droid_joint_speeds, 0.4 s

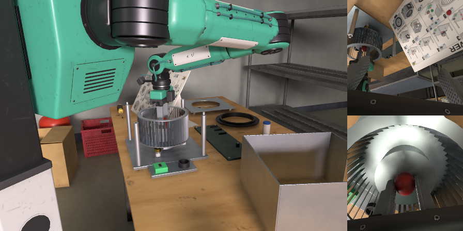R joints 84 21 -107 117 -105 76 -6, 420 -19 119, 0 -1 -100, 97 24 0, 31. L joints 71 68 -54 101 113 -83 -60, 575 337 383, 14 -59 -79, 99 1 16, 110. Torso joints 711. Base. Camera -330 -603 439, 78 55 -30, 57 -82 -3

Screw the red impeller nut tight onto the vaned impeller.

[-0.19, 0.04, 0.19, -0.01, -0.09, 0.18, 1.98, 0.78, 0.00, 0.00, 0.00, 0.00, 0.00, 0.00, 0.00, 0.00, 0.001, 0.000, 0.000, 0.000]
